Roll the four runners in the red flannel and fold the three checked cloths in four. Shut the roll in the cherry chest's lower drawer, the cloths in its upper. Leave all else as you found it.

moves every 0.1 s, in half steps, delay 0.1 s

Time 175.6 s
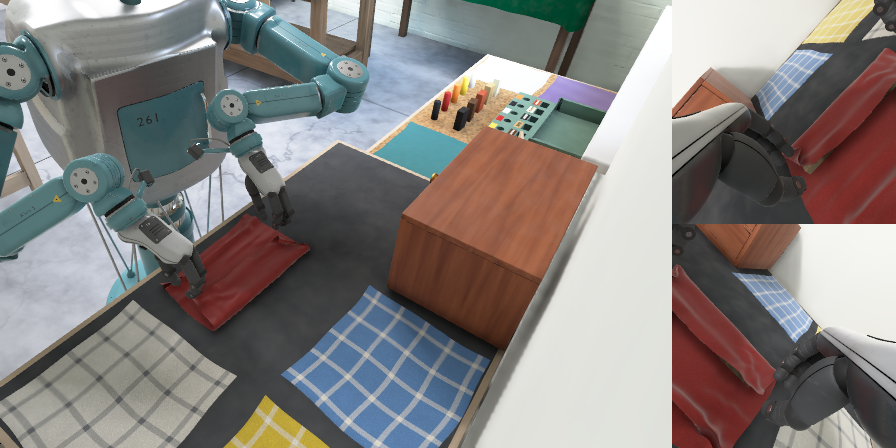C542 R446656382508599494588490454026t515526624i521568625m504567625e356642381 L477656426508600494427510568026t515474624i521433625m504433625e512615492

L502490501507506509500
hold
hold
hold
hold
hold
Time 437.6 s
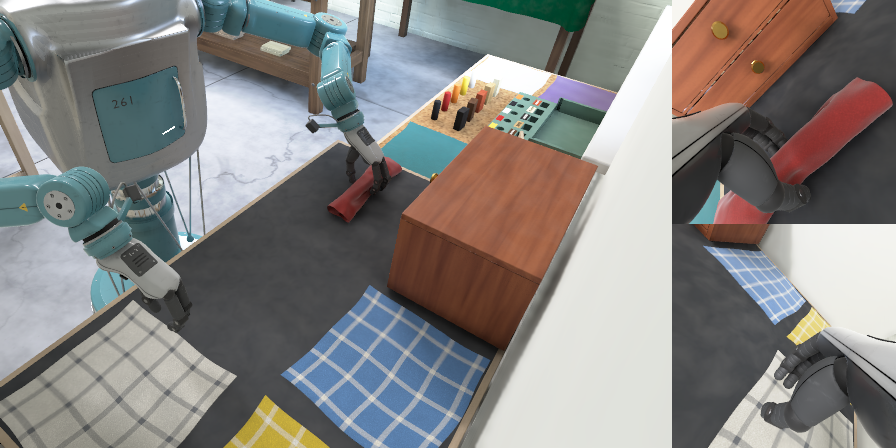C542 R443653364500600500586500449030t515524624i521569625m504569625e351615383 L527667474500600500419500558046t515484624i521422625m504422625e501615562

hold
hold
L500498500
hold
hold
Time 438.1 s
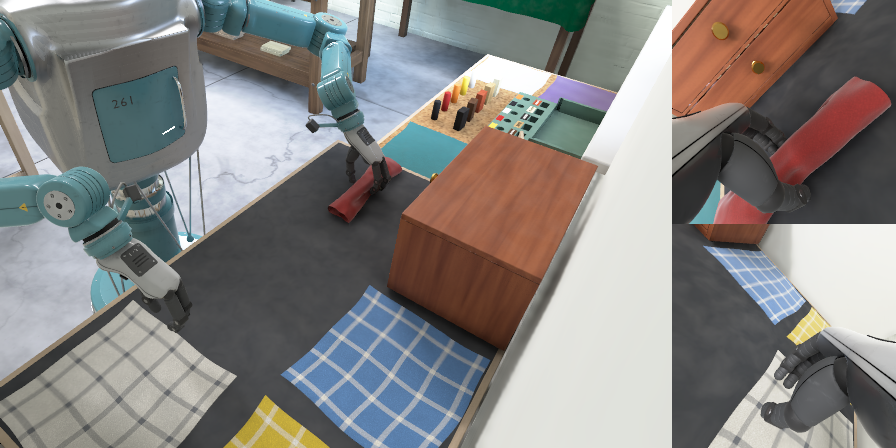C542 R443653364500600500586500449030t515524624i521569625m504569625e351615383 L527667474500600500419500558046t515484624i521422625m504422625e501615562

hold
hold
hold
hold
L500494500e502490501
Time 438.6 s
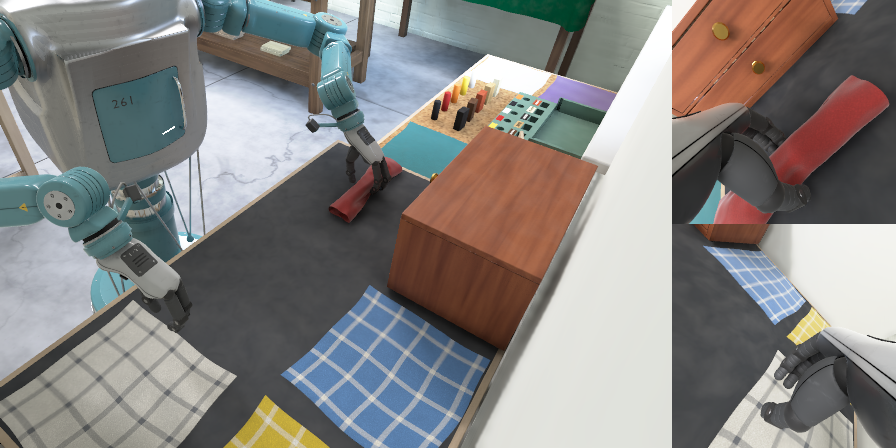C542 R443653364500600500586500449030t515524624i521569625m504569625e351615383 L527667474500600500419500558046t515484624i521422625m504422625e501615562

L500486500
L500476500
L500468500
L498462499
L493460495500502500500
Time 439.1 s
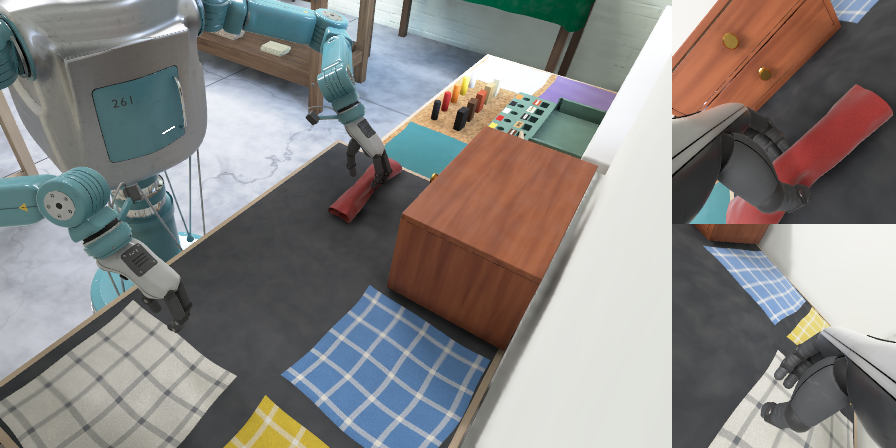C542 R443653363500600500586500449030t515524624i521569625m504569625e351615383 L527661474500600500419500558046t515484624i521422625m504422625e501612562

L479462486500506500500
L465464479500510500500
L452464473500512500500
L444466467500514500500
L442468465500514500500
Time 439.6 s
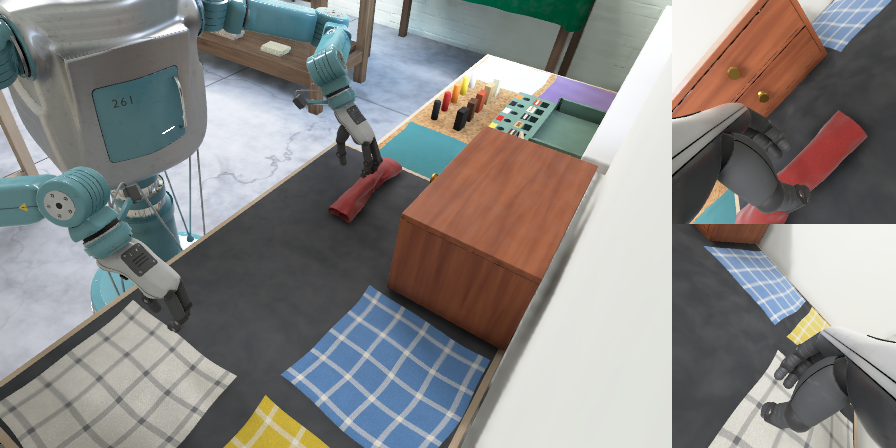C542 R443653364500600500586500449030t515524624i521569625m504569625e351615383 L519651469501600499423501564046t515484624i521422625m504422625e502610559

L446470466500514500500
L458476475502510501500e507488473
L472484484502508501500e505490480
L486494493
hold
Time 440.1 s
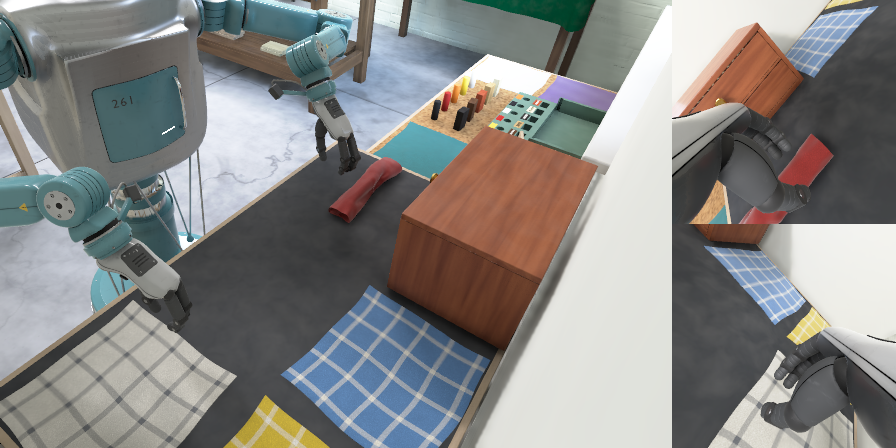C542 R443653363500600500586500449030t515524624i521569625m504569625e351615383 L508645462501600500430500571046t515484624i521422625m504422625e504608552

L500500500
hold
B501500500
B508502503
B522506508
B537511513
B547514516
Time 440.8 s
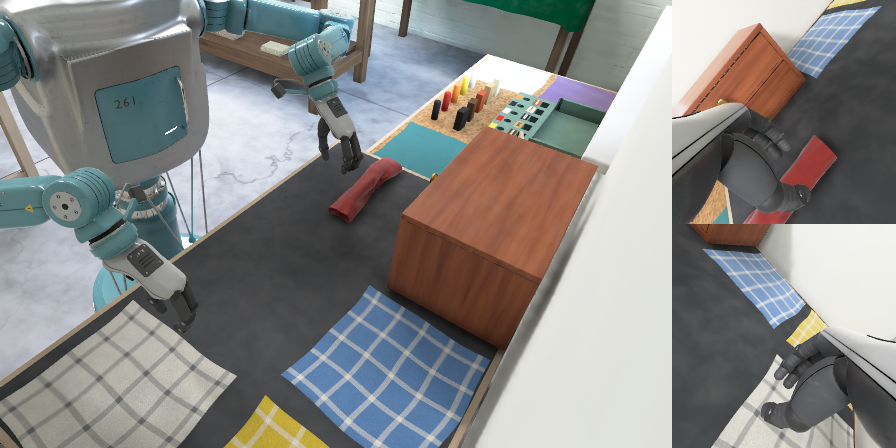C542 R448652362501600500587499450030t515524624i521569625m504569625e356615381 L511645462501600500429501571046t515484624i521422625m504422625e507608551

B551515518
B550515518
B543513515
B531509511
B515504506
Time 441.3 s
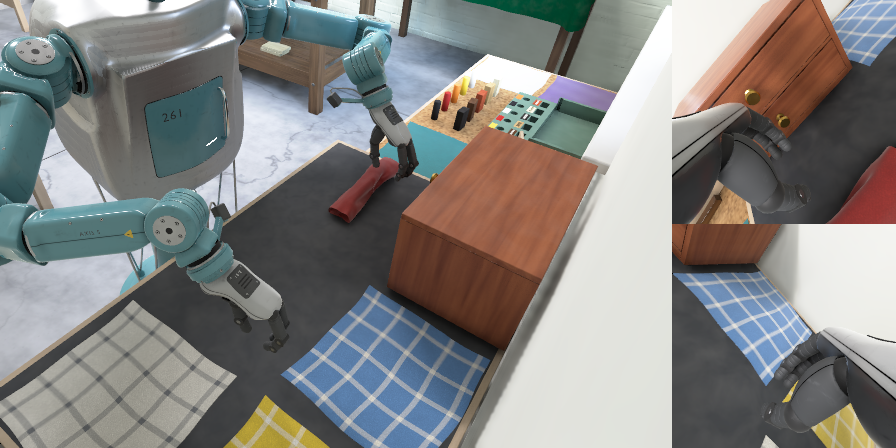C542 R484653356500600500590500456030t515524624i521569625m504569625e389615368 L540646459500600500425500566046t515484624i521422625m504422625e530608548

hold
hold
hold
hold
hold
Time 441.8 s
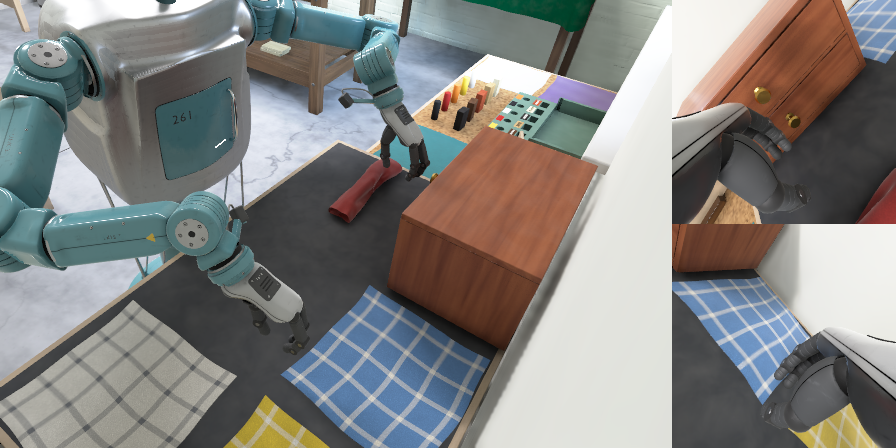C542 R488652355500600500590500457030t515524624i521569625m504569625e394615367 L543645459501600500424500565046t515484624i521422625m504422625e533608548

hold
R500498500 L500498500
R500486500e504504508 L500486500e492510497
R499466502e504500518 L499468502e485512495
R499452502498500499500e507490524 L497454501e480504491
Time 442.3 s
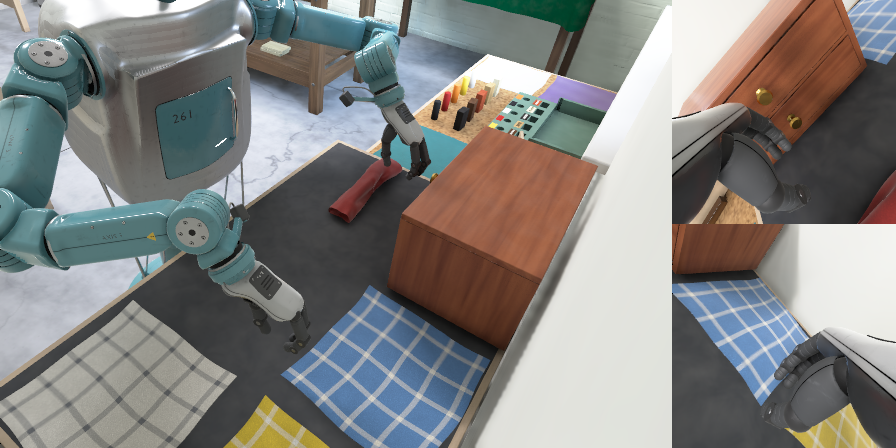C542 R488650355500600500590500457030t515524624i521569625m504569625e394615367 L544643459500600500424500565046t515484624i521422625m504422625e532609547

R499448502e509484522 L499448502e479496488
R500452500500500500500e511482523 L501450498e479494486
R501460498e511482523 L501460498e479494488
R501474498e510484525 L501474498e476496489
R501492498e508498520 L502492501e482510491
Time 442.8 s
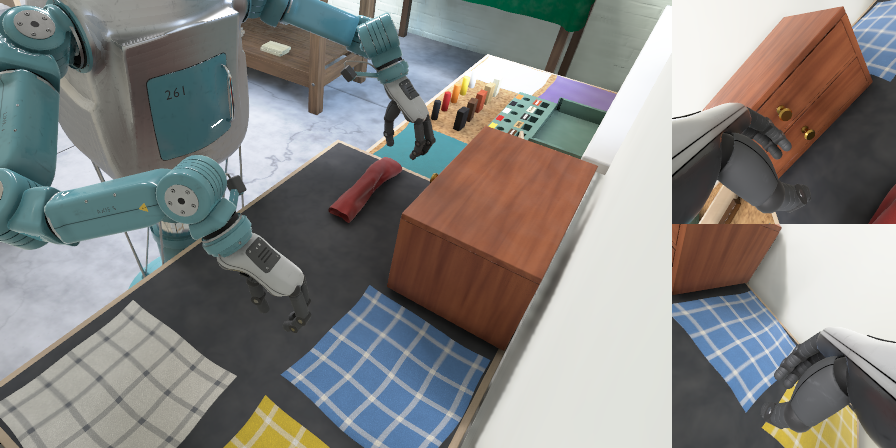C542 R488638355501600500590499457030t515524624i521569625m504569625e397611373 L543630459500600500424500565046t515484624i521422625m504422625e527608544

R502502501e506506508 L502502501e491514495
hold
R502496501500500500500
R498496499
R500500500t500496500i500504500m500505500 L498498499t500496500i500503500m500503500
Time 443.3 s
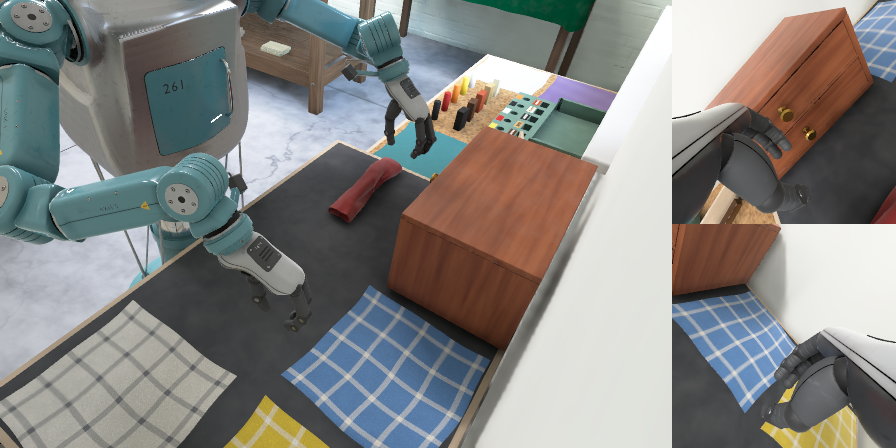C542 R488638355500600500590500457030t515524624i521569625m504569625e398611376 L544630459500600500424500565046t515484624i521422625m504422625e524610543

R504502501500496500500t500491500i500510500m500510500 L499502497t500495500i500505500m500505500
R507504505497490501500t500486500i500515500m500515500 L496502494
R512508508494482500500t500483500i500517500m500516500 L492504493t500497500i500502500m500501500
R516512510492476499500t500482500i500517500m500517500 L488506492t500491499i500505500m500502500
R517514512492474499500t500482500i500517500m500517500 L487508489t500498500i500502500m500501500
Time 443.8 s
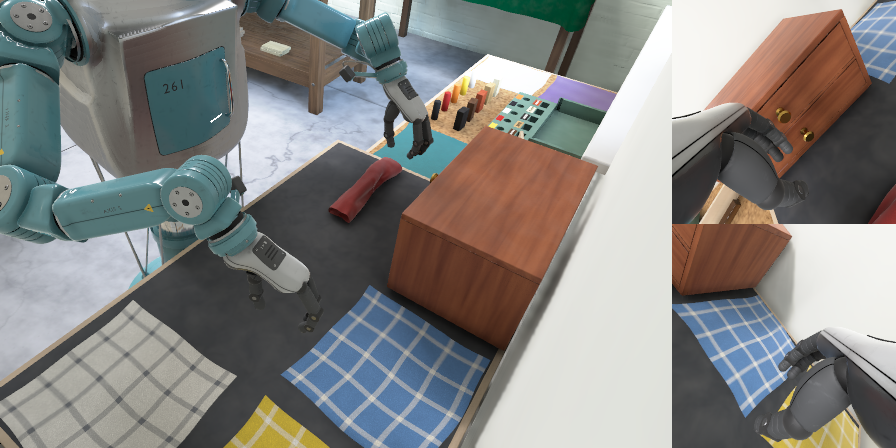C542 R490639356500600497594499466064t515507624i521587625m504587625e399611376 L542631458501600500424500565036t515478624i521427625m504427625e524610542

R519514513494474500500t500485499m500515500 L487506489t500493499i500506499m500504500
R521514514494474500500i500507499 L487506489t500504501i500498500m500500501
R521514514492472499500i500503499 L487508489m500499500
R519514513492472499500 L485508488
R517514512492472499500 L485508488
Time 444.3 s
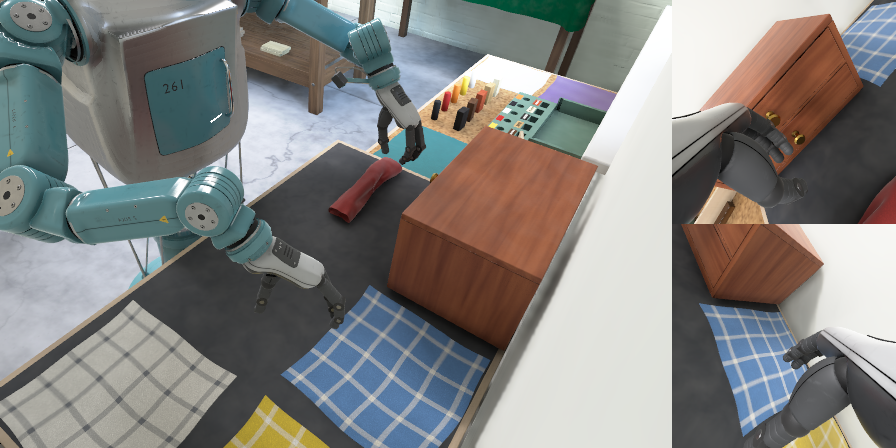C542 R495643359502599490599497490096t515490623i521603625m504604625e402612377 L539633455500600500424500565034t515477624i521429625m504428625e524612539

R519514513492474499500 L487508489
R519514513492474499500 L487508489t500501500
R519512513492472499500 L487506489500502500500
R519512513491472501500 L487506489
R519514511491474501500 L487508489
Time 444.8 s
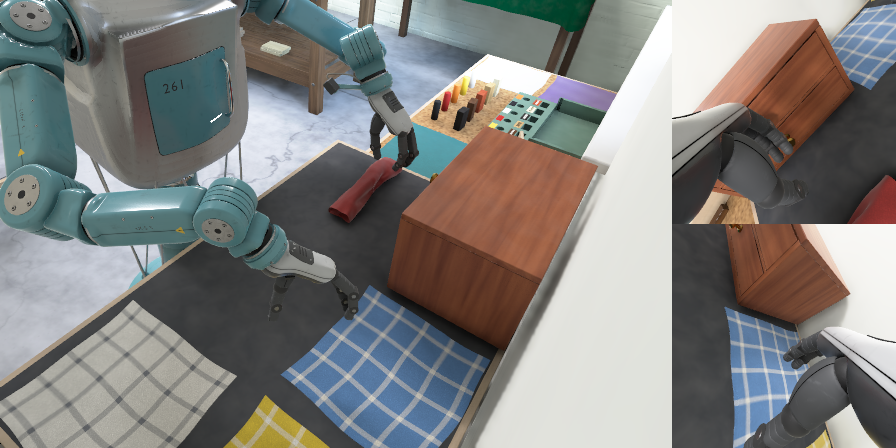C542 R501646363506598483599497516096t515490623i521604624m504604625e405612379 L535635452501600500425500566035t515478625i521428625m504428625e523613536

R519514511492474499500 L487508489
R519514513492472499500 L487506489
R517514512494472500500 L488506487
R517516512494472500500 L486508486
R515518512494474498500 L482510485
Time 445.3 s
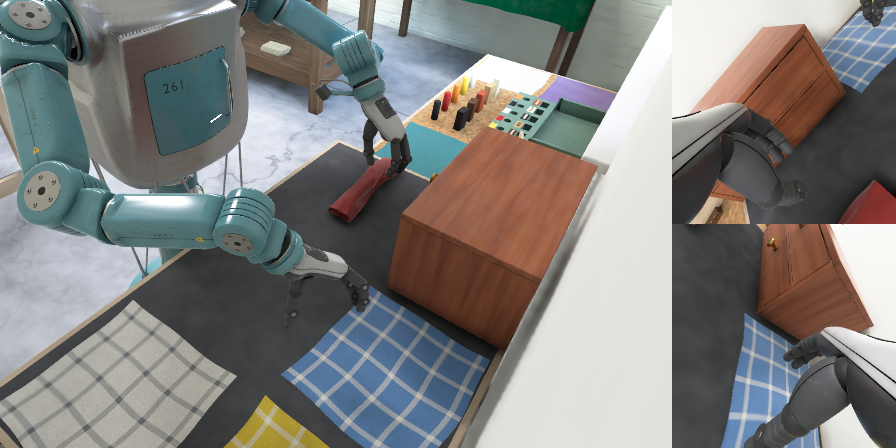C542 R506650366510597478591499541096t515490623i521604624m504604625e411612381 L532637449501600500425500566036t515478625i521428625m504428625e522615533

R512518513495474496500 L481512483500502500500
R511520512496472494500 L479512480
R511520512496472494500 L478512479499504502500
R511522510496472494500 L479512480
R511522510498472495500 L479510480500502500500
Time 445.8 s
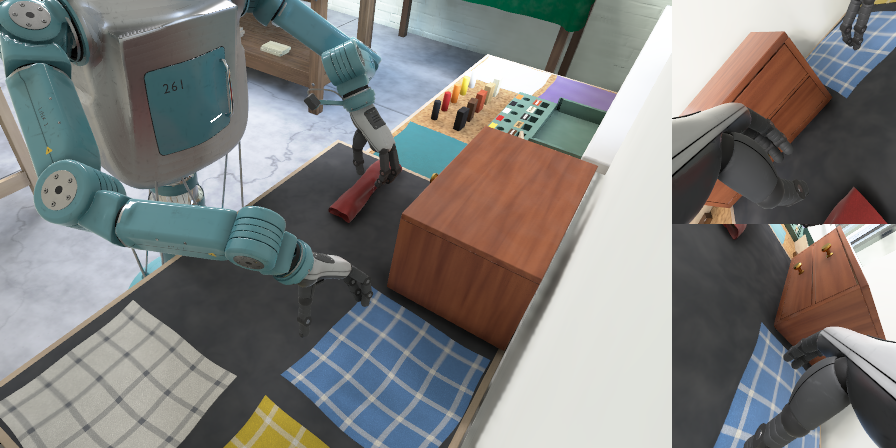C542 R509655369520595478578498562096t515490623i521604624m504604625e415613383 L526640444500600500426500567036t515478625i521428625m504428625e520617529

R511522510498474495500 L478510479
R507522509497480497500 L479510480500502500500
R506526506497484497500 L483510481
R503530503 L484508484498502499500
R502532501 L486506486
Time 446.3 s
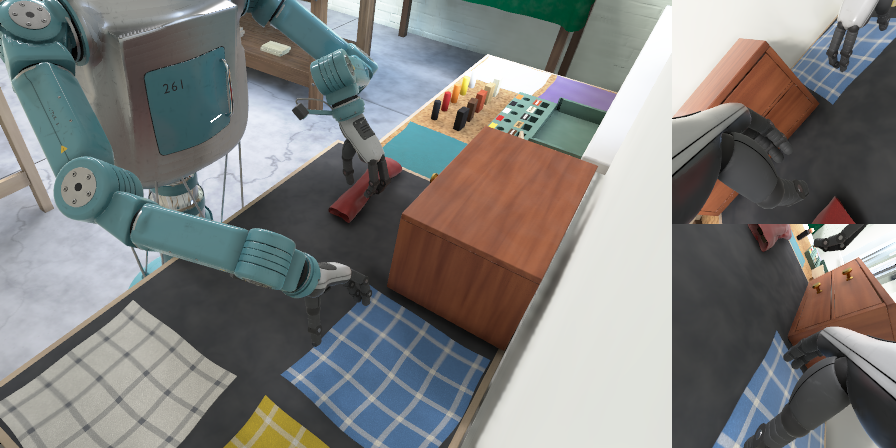C542 R512662371528594480564497577096t515490623i521604624m504604625e420613387 L521643439500600500427500568036t515478625i521428625m504428625e518619523

R500524500 L489504490
R500514500 L494504494
R500506500
hold
L500500500
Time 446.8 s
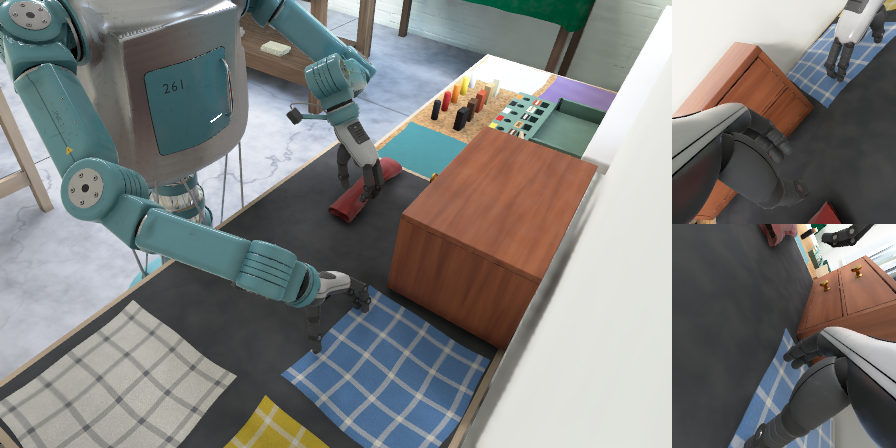C542 R512666371528594480564497577096t515490623i521604624m504604625e421614388 L519644437500600500427501569036t515478625i521428625m504428625e517620521

hold
hold
hold
R498500499
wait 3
R500502500
hold
R500504500
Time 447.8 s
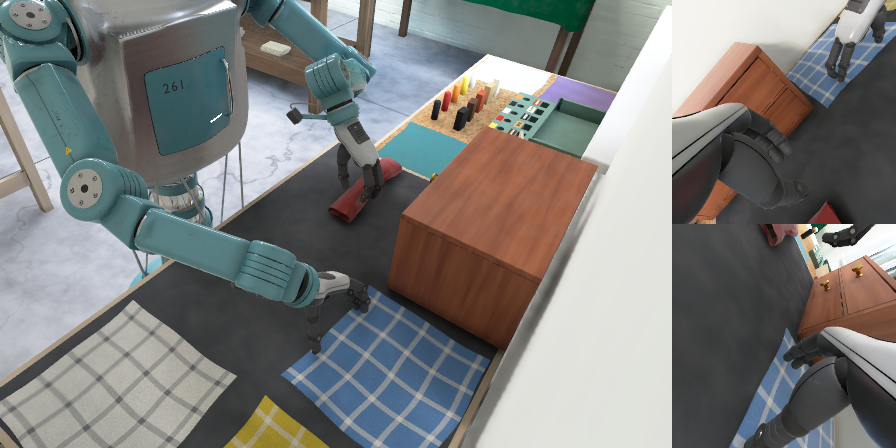C542 R512667371528594480564497577096t515490623i521604624m504604625e421614388 L519644437500600500427501569036t515478625i521428625m504428625e517620521

R500506500
R500508500
R500506500
R500504500
R500504500
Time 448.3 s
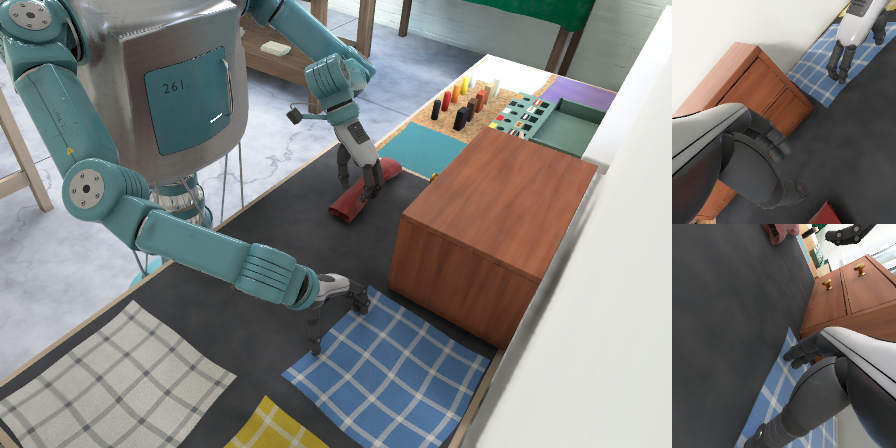C542 R512668371528594480564497577096t515490623i521604624m504604625e422615389 L519644437500600500427501569036t515478625i521428625m504428625e517620521

hold
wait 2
Rt501500500
R496502501
R490502505500498500500
R480502514
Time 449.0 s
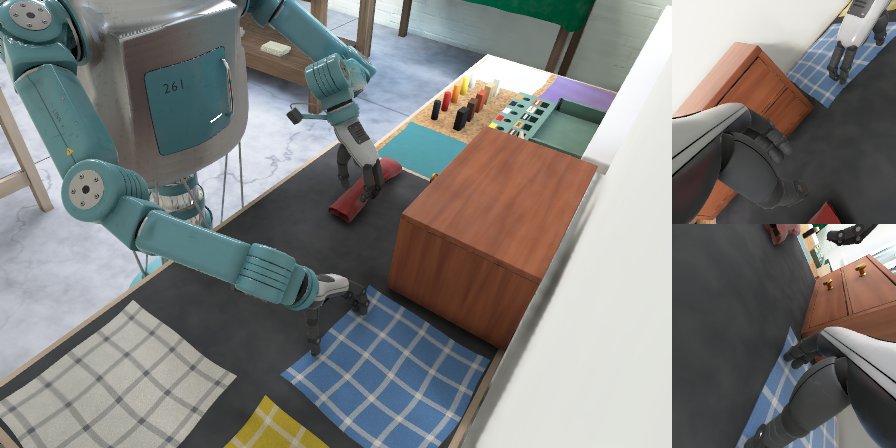C542 R511668371528594480564498577096t515490623i521604624m504604625e421615389 L519644437500600500427501569036t515478625i521428625m504428625e517620521

R471504522
R465504526
R460502528
R460504530502498501500t502501500
R460504530
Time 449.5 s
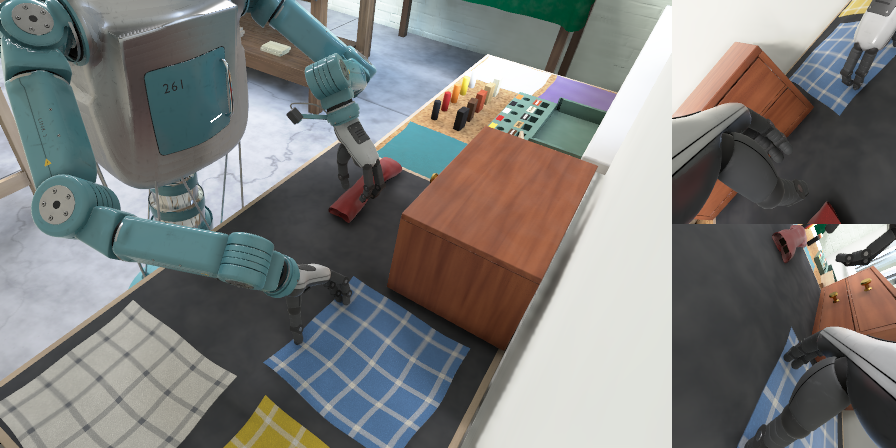C542 R503669377528594480564498577096t514489623i521604624m504604625e410621386 L519644437500600500427501569036t515478625i521428625m504428625e517620522

R460504530502498501500t503501500
R458504530i501500500
R458504530502498501500t503501500
R460504530t503503500i501499500
R460504530t504504501i501497501
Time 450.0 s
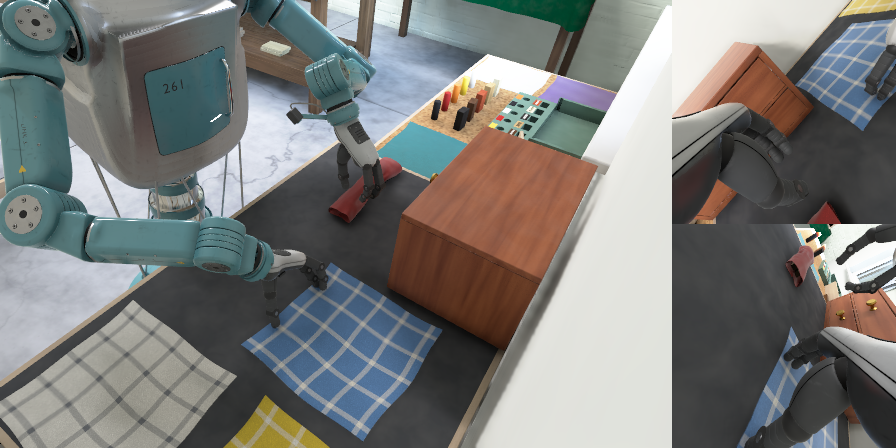C542 R492669385528594480562498578096t515490623i521604624m504604625e397625384 L519644437500600500427500569036t515478625i521428625m504428625e517620522

R458504530502498501500i501496501
R458504530i500495502
R460506530i500495501
R460506530502498501500i500495501
R458506530i500495501
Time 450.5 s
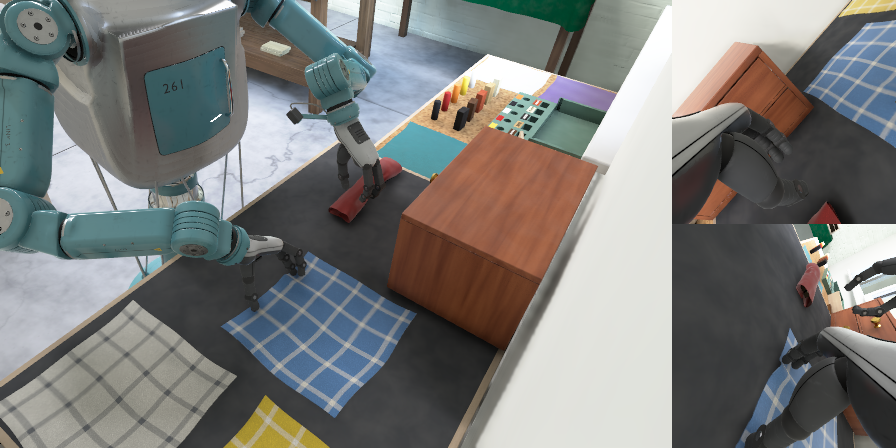C542 R482668393529594480561498579093t515493624i521598626m504604625e386626383 L519644437500600500427501569036t515478625i521428625m504428625e517620522

R458504530
R458506530i501497501
R460506530i501497501
R460504528499498502500
R466504524
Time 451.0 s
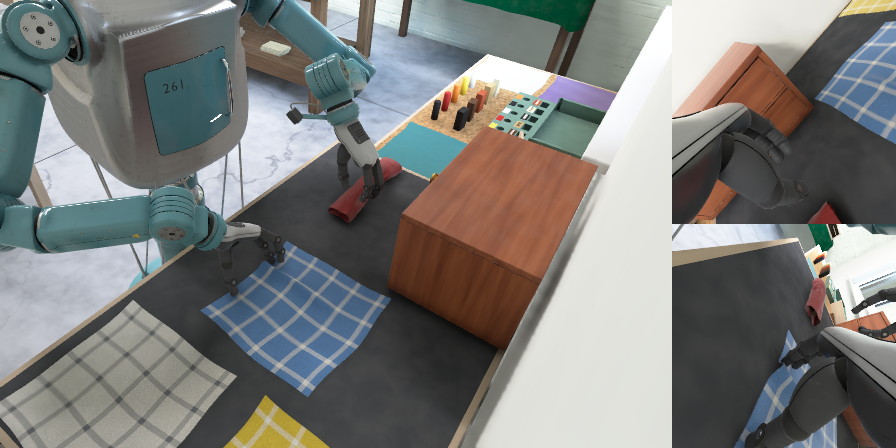C542 R471668401529594481561497579091t516493624i520595627m504604625e375626383 L519644437500600500427501569036t515478625i521428625m504428625e517620522

R475506517502498501500
R486506510i502499500
Ri502500500
R497504501
Ri501501500
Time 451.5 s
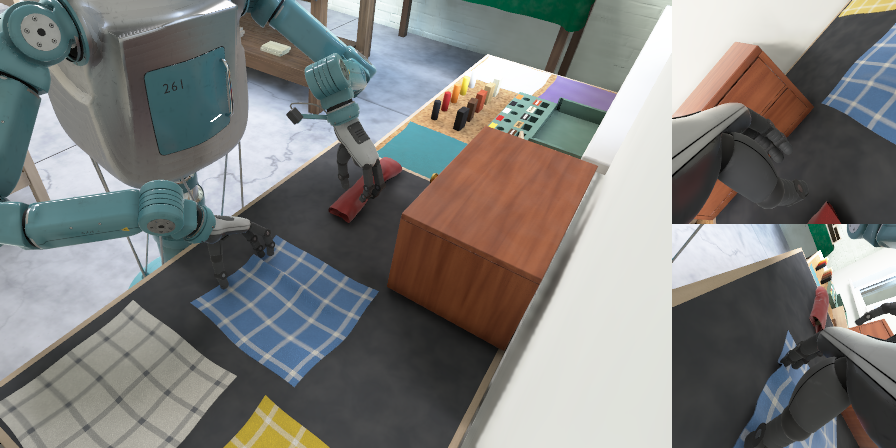C542 R467668404529594482560497580091t516493624i521594627m504604625e370625383 L519644437500600500427501569036t515478625i521428625m504428625e517620522

Ri501501500
Rt502501500
hold
Rt501500500
Ri501501500
Ri501501499
Ri501501499
Rt501501500i500502499
Ri500501500
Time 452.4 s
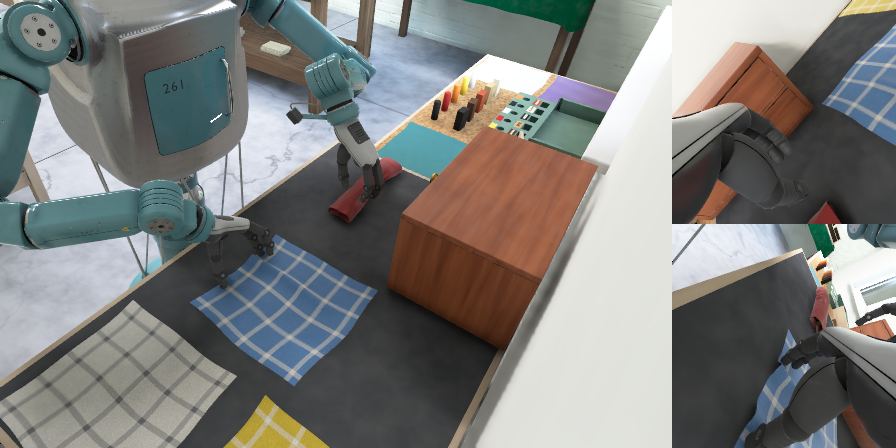C542 R467668405529594482560497580092t516494624i521597626m504604625e370625383 L519644437500600500427501569036t515478625i521428625m504428625e517620521

Ri500500501
Ri500498501
hold
Ri500498500
Rt501500500
Ri500499500
hold
Ri500499500
Ri500498500
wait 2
Ri500497501
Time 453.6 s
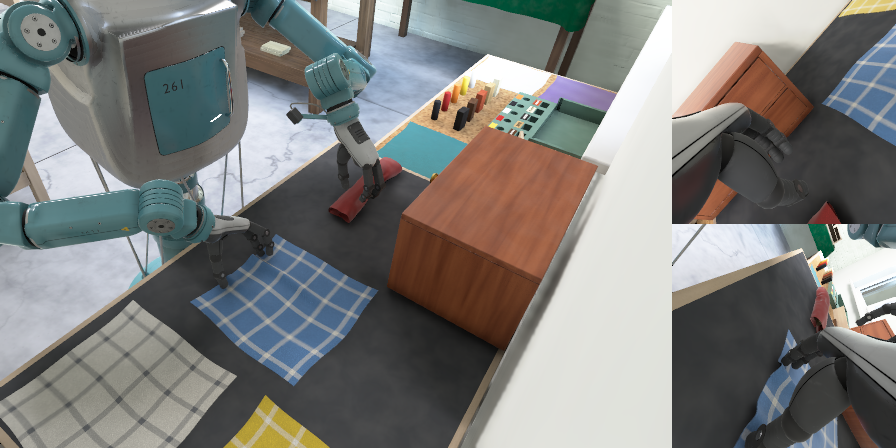C542 R467668405529594482560497580091t516494623i521595626m504604625e370625383 L519644437500600500427501569036t515478625i521428625m504428625e517620521

Ri500496501
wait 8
Ri501497501
hold
hold
Rt502500500i501498500
Ri501499500
Ri501500500
hold
Rt502500500
hold
Rt503500500i500501500
hold
hold
hold
Ri500501500
Ri500502499
hold
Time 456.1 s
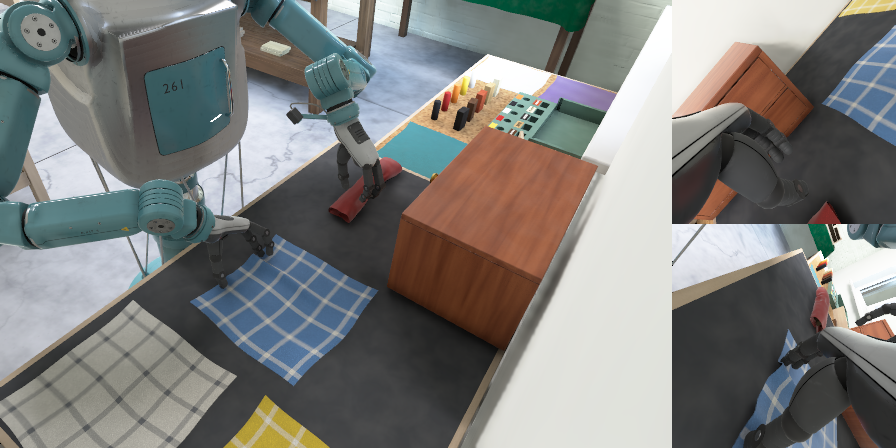C542 R467668405529594482560497580091t517494623i521596627m504604625e370625383 L519644437500600500427501569036t515478625i521428625m504428625e517620521

Ri501502499
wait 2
Ri500499500
hold
Ri500498501
R501504498i500497501
hold
Ri500497501
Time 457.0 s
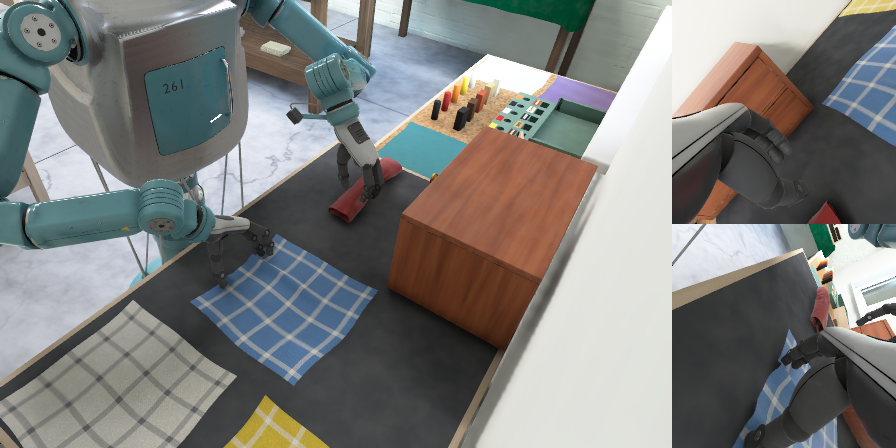C542 R467668405529594482560497580091t517494623i521596626m504604625e370625383 L519644437500600500427501569036t515478625i521428625m504428625e517620521

hold
hold
Ri500498500
Ri500499500
hold
Ri500500499
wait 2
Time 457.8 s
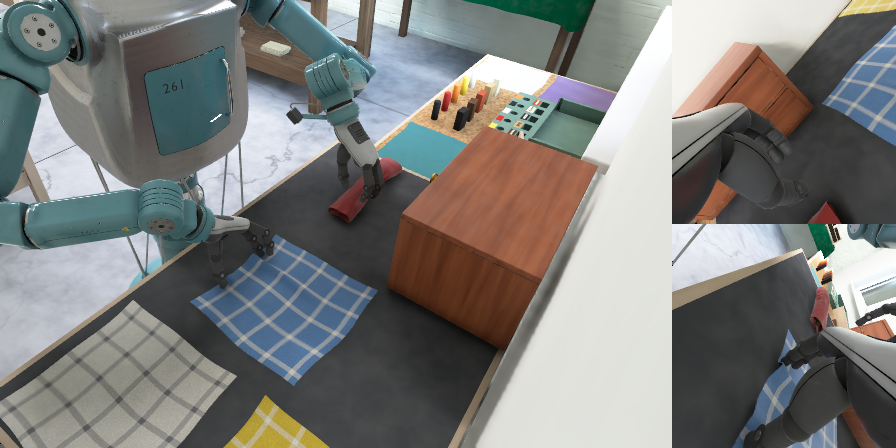C542 R467668405529594482560497580091t517494623i521595627m504604625e370625383 L519644437500600500427501569036t515478625i521428625m504428625e517620521

hold
Ri500499501
Ri500497502
Ri500497501
hold
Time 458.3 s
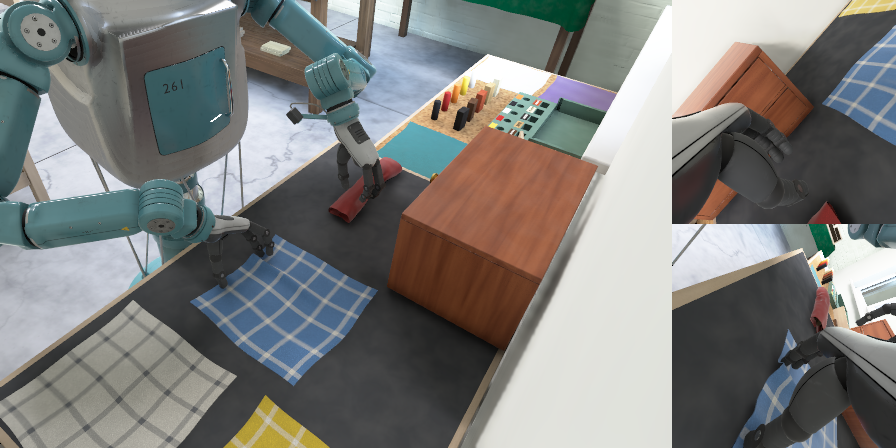C542 R467668405529594482560497580091t517494623i521595627m504604625e370625383 L519644437500600500427501569036t515478625i521428625m504428625e517620521

hold
Ri500499500
hold
Ri501499500
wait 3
Ri500498501
hold
hold
